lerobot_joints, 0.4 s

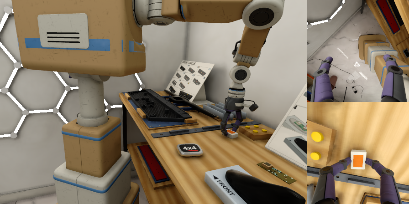R joints 86 103 -125 107 -51 -10 -47, 135 -564 22, 0 -1 -100, -74 67 0, 31, tips 0 -24 145, 0 24 146. L joints 111 40 -116 142 -70 1 -81, 255 256 171, 0 0 -100, 0 -100 0, 126, tips 0 75 146, 0 -74 147. Torso joints 615. Base. Camera -603 -457 328, 92 28 -27, 30 -95 3
{"right_j1.pos": 85.6, "right_j2.pos": 102.5, "right_j3.pos": -125.3, "right_j4.pos": 107.2, "right_j5.pos": -51.1, "right_j6.pos": -10.4, "right_j7.pos": -47.3, "right_grip.pos": 25, "right_thumb_x.pos": 0.0, "right_thumb_y.pos": -23.5, "right_thumb_z.pos": 145.3, "right_index_x.pos": 0.0, "right_index_y.pos": 24.4, "right_index_z.pos": 145.9, "left_j1.pos": 111.5, "left_j2.pos": 39.5, "left_j3.pos": -115.7, "left_j4.pos": 141.6, "left_j5.pos": -70.1, "left_j6.pos": 1.1, "left_j7.pos": -81.4, "left_grip.pos": 100, "left_thumb_x.pos": 0.0, "left_thumb_y.pos": 74.6, "left_thumb_z.pos": 146.0, "left_index_x.pos": 0.0, "left_index_y.pos": -74.1, "left_index_z.pos": 146.5, "t1.pos": 615.2, "forward.pos": 0.0, "left.pos": 0.0, "turn_left.pos": 0.0}

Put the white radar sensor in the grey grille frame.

{"right_j1.pos": 86.8, "right_j2.pos": 105.3, "right_j3.pos": -113.3, "right_j4.pos": 116.4, "right_j5.pos": -65.5, "right_j6.pos": -11.1, "right_j7.pos": -39.0, "right_grip.pos": 13, "right_thumb_x.pos": 0.0, "right_thumb_y.pos": 2.2, "right_thumb_z.pos": 134.3, "right_index_x.pos": 0.0, "right_index_y.pos": -13.6, "right_index_z.pos": 127.9, "left_j1.pos": 111.5, "left_j2.pos": 39.6, "left_j3.pos": -115.7, "left_j4.pos": 141.5, "left_j5.pos": -70.0, "left_j6.pos": 1.1, "left_j7.pos": -81.5, "left_grip.pos": 100, "left_thumb_x.pos": 0.0, "left_thumb_y.pos": 74.6, "left_thumb_z.pos": 146.0, "left_index_x.pos": 0.0, "left_index_y.pos": -74.1, "left_index_z.pos": 146.5, "t1.pos": 615.2, "forward.pos": 0.0, "left.pos": 0.0, "turn_left.pos": 0.0}
